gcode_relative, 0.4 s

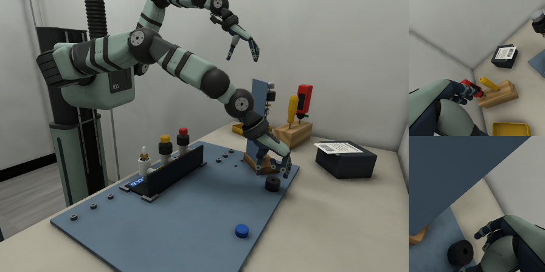R 716 -241 55, 0 0 -100, 100 7 0, 36, tips 12 6 105, 13 72 105, 5 37 62, -9 34 56. L 570 115 319, 0 0 -100, -100 0 0, 81, tips 13 10 103, 18 -89 104, 3 -89 105, -11 -90 102. Base. Camera 691 -817 352, -25 91 -34, 96 27 2

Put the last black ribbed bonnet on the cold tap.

T1 G91 G1 X4.7 Y-0.4 Z-16.5 A0.0 B0.0 C0.0 S25.1
T1 M100 (thumb) -0.1 8.0 0.0
T1 M100 (index) 0.0 -9.4 0.0
